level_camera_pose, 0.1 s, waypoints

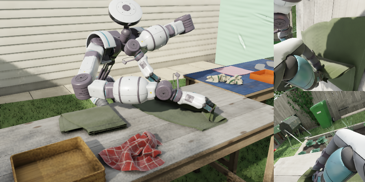R 362 490 1150, 74 51 44, 53 -3 -85, 0, tips 21 38 153, 29 58 153, 5 56 153. L 115 436 1435, 63 67 38, -23 -31 92, 0, tips 24 -64 148, 30 -83 153, 7 -51 149. Base. Camera 1383, -1 33 94, 100 2 0
R591622537574551544553497415000t500500500i500500500m500500500 L529609609563567538477469592000t500500500i500500500m500500500 B500500500

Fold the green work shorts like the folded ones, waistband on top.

R587626535574550544553497415000t503529490i500482491m501494497 L523615605560571537479470593000t501486493i500514496
